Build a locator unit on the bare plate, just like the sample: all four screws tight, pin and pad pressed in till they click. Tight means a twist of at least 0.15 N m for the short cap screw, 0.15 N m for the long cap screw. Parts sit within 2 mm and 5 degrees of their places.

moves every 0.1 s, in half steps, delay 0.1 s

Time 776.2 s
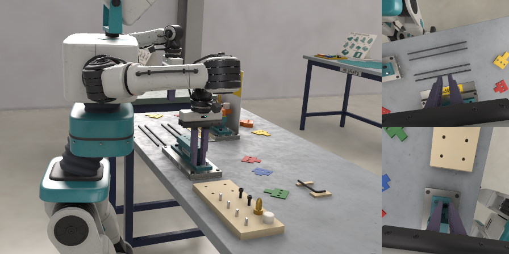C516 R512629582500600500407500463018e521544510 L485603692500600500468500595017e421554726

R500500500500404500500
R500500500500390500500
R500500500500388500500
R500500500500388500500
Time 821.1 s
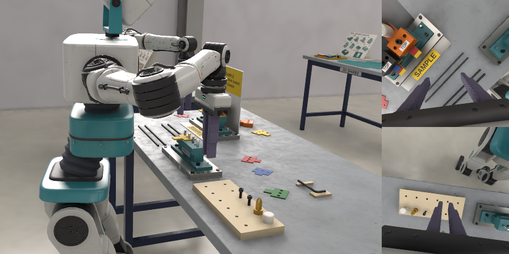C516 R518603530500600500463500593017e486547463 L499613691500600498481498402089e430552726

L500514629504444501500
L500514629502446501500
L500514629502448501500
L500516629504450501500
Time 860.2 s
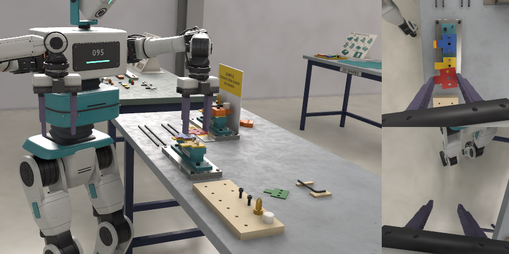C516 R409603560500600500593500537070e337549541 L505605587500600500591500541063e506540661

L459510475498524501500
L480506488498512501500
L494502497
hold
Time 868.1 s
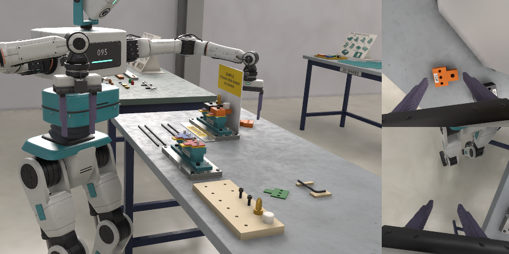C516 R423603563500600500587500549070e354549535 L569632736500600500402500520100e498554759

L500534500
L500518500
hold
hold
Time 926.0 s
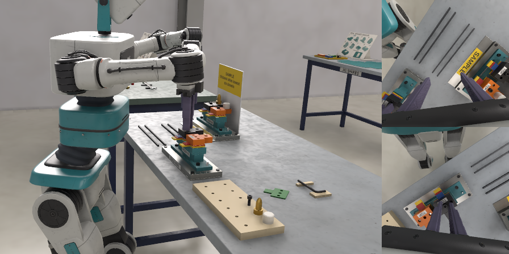C516 R503610615500600500513500599018e500546540 L504603673500600500538500593087e469550738

R500500500500440500500
R500500500500470500500
R500500500500488500500
hold
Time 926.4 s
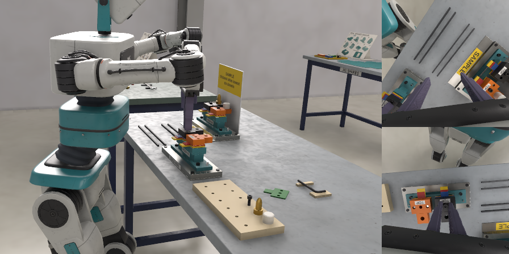C516 R503610615500600500483500598012e500547540 L504603673500600500538500593087e469550738

hold
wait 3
R500500502500548500500
R500500502500596500500e498484500
R500500502500612500500
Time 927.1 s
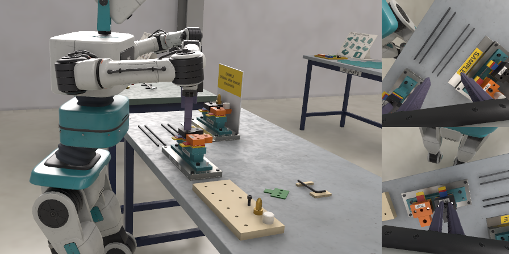C516 R503610615500600500519500598011e500545540 L504603673500600500538500593087e469550738

R500500502500612500500
R500500502502612500500
R500500502502612498500
R500500502500612498500
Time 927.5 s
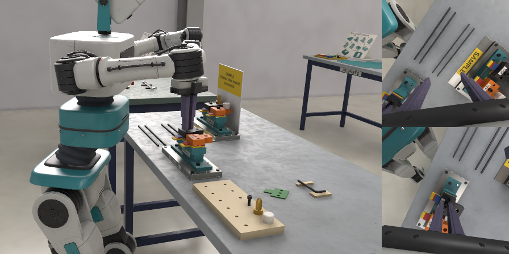C516 R503610615500600500587500549011e500542540 L504603673500600500538500593087e469550738

R500500502500612500500
R500500502502612500500
R500500502502612500500
R500500502500612500500e496478501
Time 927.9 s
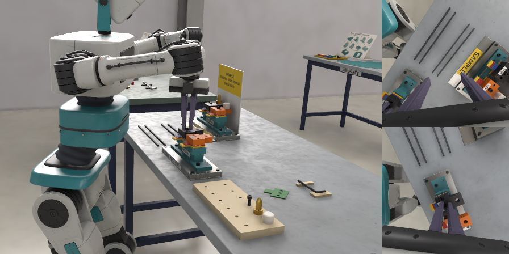C516 R503610615500600500594500466012e499540540 L504603673500600500538500593087e469550738

R500500500500612500500
R500500500500612498500
R500500500500612498500
R500500500500612500500
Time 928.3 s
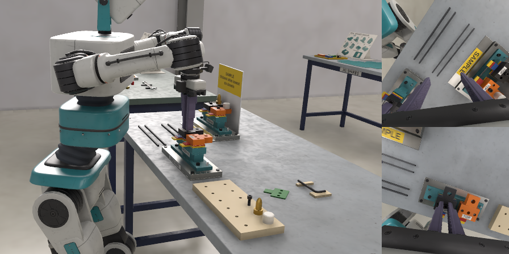C516 R503610615500600500535500406012e498535540 L504603673500600500538500593087e469550738

R500500502500612500500
R500500502500614500500
R500500502500606500500
R500500502502564500500
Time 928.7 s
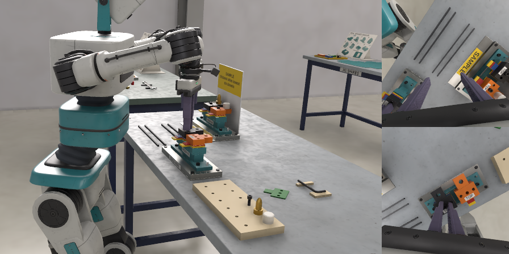C516 R503610615500600499453499412013e497531541 L504603673500600500538500593087e469550738

R500500502502522500500
R500500502500504500500
hold
R500500502500498500510
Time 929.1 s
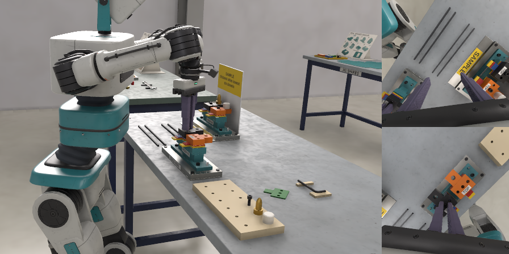C516 R503610615500600500445500417012e497531541 L504603673500600500538500593087e469550738

R500500502500498500506
hold
hold
R502500498
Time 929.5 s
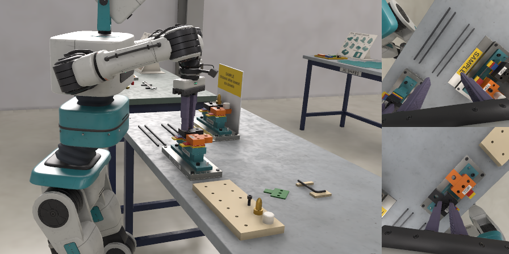C516 R503610615500600500445500416018e497531541 L504603673500600500538500593087e469550738

hold
R500496498500500500510
R503474490500494500500
R512454475500486500500
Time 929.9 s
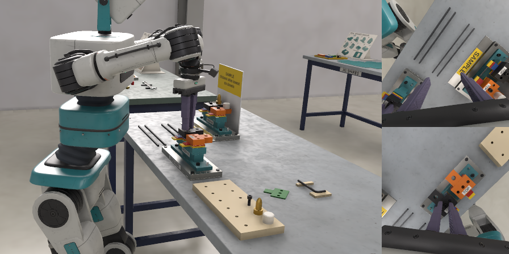C516 R503608614500600500447500415018e496530540 L504603673500600500538500593087e469550738

R527468441500468500500
R541492409500448500500
R550508394500432500500
R548514394500424500500
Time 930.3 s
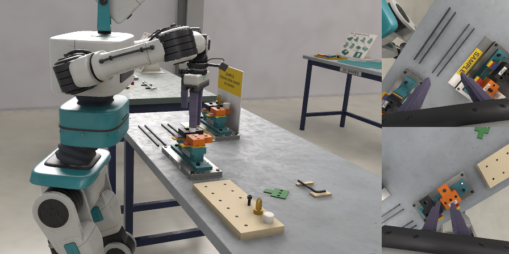C516 R511604596500600500481500402028e493532523 L504603673500600500538500593087e469550738

R546516402498420500500e475526424
R544516405498418500500e473522435
R541516409498418500500
R541516411498418500500
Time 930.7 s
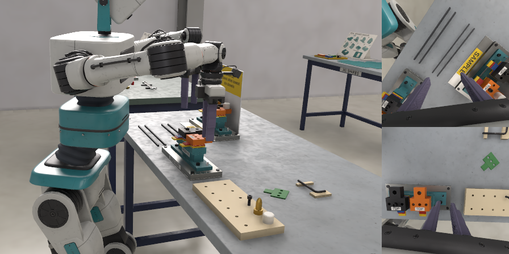C516 R521608575500600500542500409028e487539507 L504603673500600500538500593087e469550738

R541514413498418500500
R541514413500418500500
R541514413500418500500
R543514409498418500500
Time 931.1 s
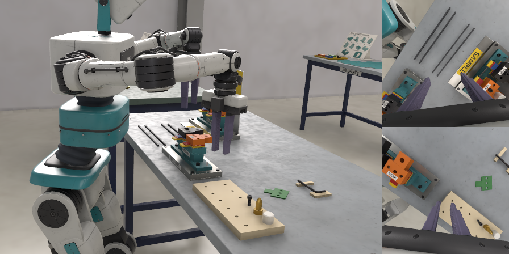C516 R530611555500600501587501451028e481544498 L504603673500600500538500593087e469550738

R544516405498418500500
R547518400500420498500e477510475
R547520400500426498500
R544524403498434500500
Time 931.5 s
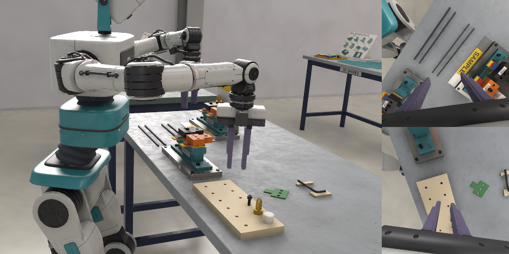C516 R540615533500600501600500509028e476547492 L504603673500600500538500593087e469550738

R537536423498448500500
R526546445498464498500
R514546472498482498500
R503540492498496500472
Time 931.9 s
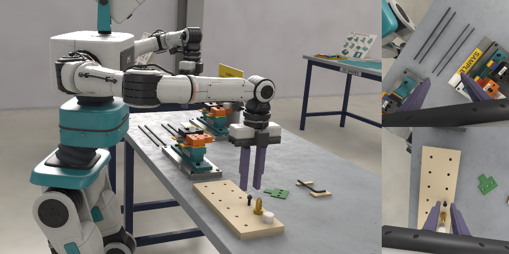C516 R546624520500600500593500537028e476552492 L504603673500600500538500593087e469550738

R500524502
R500508502
hold
hold
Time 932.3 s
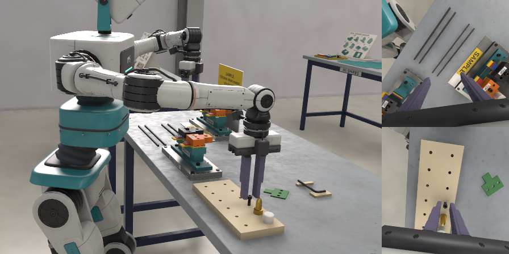C516 R546627520500600500593500537012e477553492 L504603673500600500538500593087e469550738

hold
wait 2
R500466500500498500500
R497432508500492500500
R480426542500472500500
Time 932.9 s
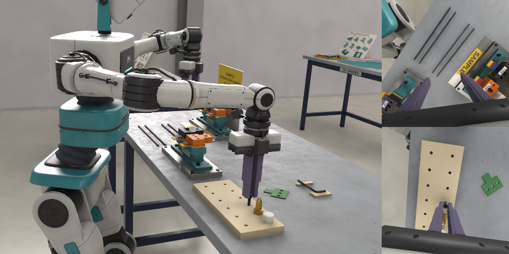C516 R546622520500600500592500538012e476550492 L504603673500600500538500593087e469550738

R462436579500448500500
R454448598500430502500
R450460606500420502500e514474518
R451470602500416502500
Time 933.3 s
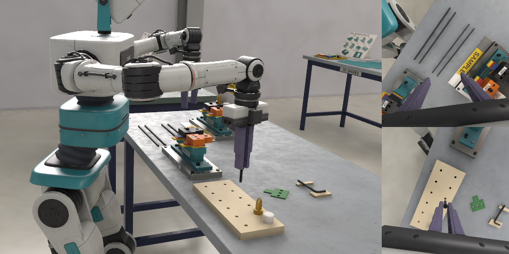C516 R538609538501600500568500574012e478545494 L504603673500600500538500593087e469550738

R454472596502414502500
R456472595502414502500
R456472593500414502500
R456472593500414502500
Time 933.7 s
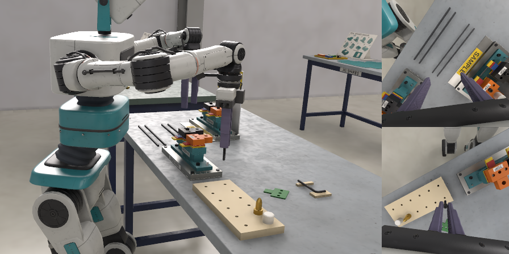C516 R528602560500600500507500600012e483542501 L504603673500600500538500593087e469550738

R456472595502414500500
R453472600502416500500e532478559
R453472602500420500500
R456480597500432500500
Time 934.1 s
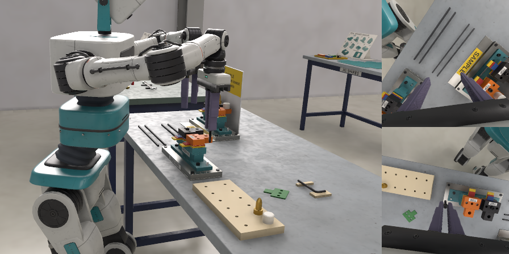C516 R518596581500600500445501583012e491538514 L504603673500600500538500593087e469550738

R460492583500450502500
R472512555502468502500
R486526530502482500500
R494520511
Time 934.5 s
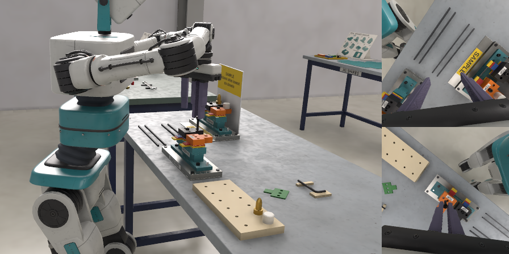C516 R510596597500600499419500559012e495538525 L504603673500600500538500593087e469550738

R499508504
hold
hold
R500508498500472500500
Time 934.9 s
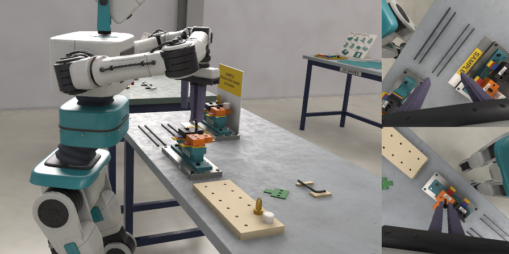C516 R510598598500600500419500558012e496539525 L504603673500600500538500593087e469550738

R501514496500450500500
R502516498500466500500
R500514500
R500508500
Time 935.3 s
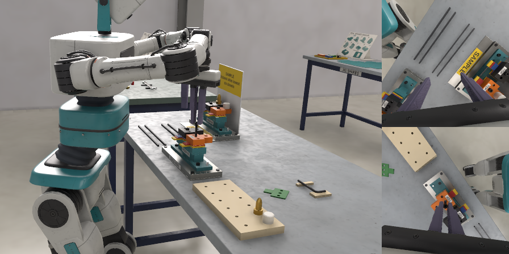C516 R510601598500600500407500537012e496542524 L504603673500600500538500593087e469550738

R500502500500500500500
hold
hold
R500516500
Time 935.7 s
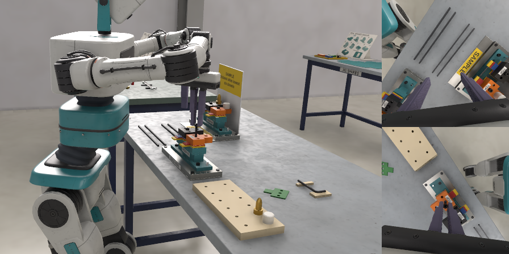C516 R510601598500600500407500537012e496542524 L504603673500600500538500593087e469550738

R500532500
R500536500
R500532500
R500520500
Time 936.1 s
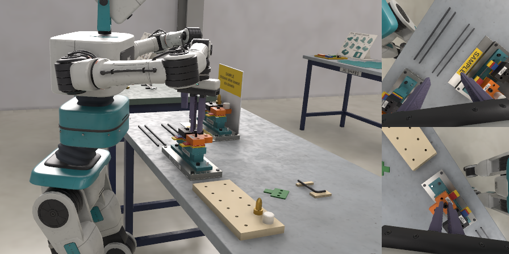C516 R510609598500600500407500537012e497546524 L504603673500600500538500593087e469550738

hold
hold
R500504500500550500500e498492498
R500504500500600500500
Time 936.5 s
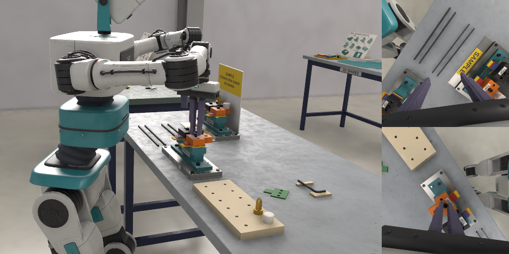C516 R510609598500600500414500551012e496545524 L504603673500600500538500593087e469550738

R500504500500614500500
R500504500500616500500
R500504500500618500500e498484502
R500502500500618500500
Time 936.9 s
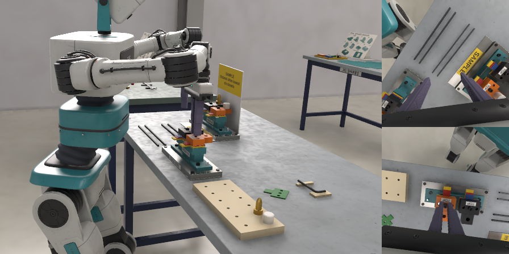C516 R510609598500600500485500599012e496543524 L504603673500600500538500593087e469550738

R500502500500618500500
R500502500500618500500
R500502502500618500500
R500502502500616500500e496482499
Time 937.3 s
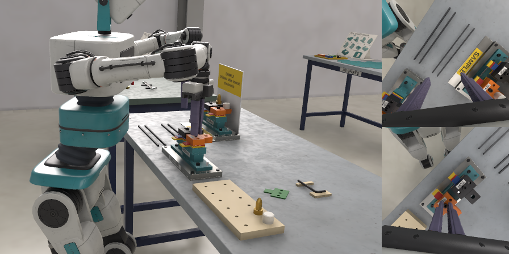C516 R510609598500600500568500573012e496540524 L504603673500600500538500593087e469550738

R502502502500616500500
R502502502500618500500
R502502502502618498500
R502502502502616498500e494478501
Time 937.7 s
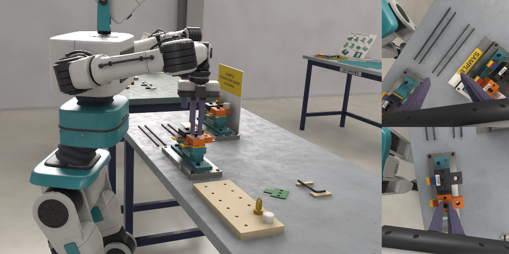C516 R510609598500600500600500492012e495536524 L504603673500600500538500593087e469550738

R502502502500616500500
R502502502500618500500
R502502502500616498500
R502500502500616498500
